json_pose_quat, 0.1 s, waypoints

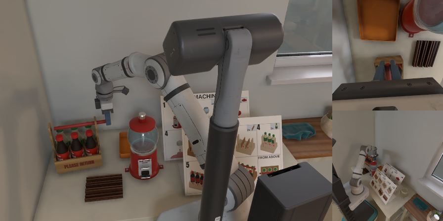R 642 245 195, 0 0 -100, -99 11 0, 14. Base. Camera -440 413 943, 78 -32 -54, -37 -93 1
{"arm": {"position": [0.642, 0.245, 0.195], "rotation": [0.000, -0.669, 0.743, 0.001], "gripper": 0.014}, "base": [0.000, 0.000, 0.000]}

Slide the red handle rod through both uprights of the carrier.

{"arm": {"position": [0.643, 0.253, 0.195], "rotation": [-0.001, -0.669, 0.743, -0.001], "gripper": 0.000}, "base": [-0.001, 0.000, 0.000]}
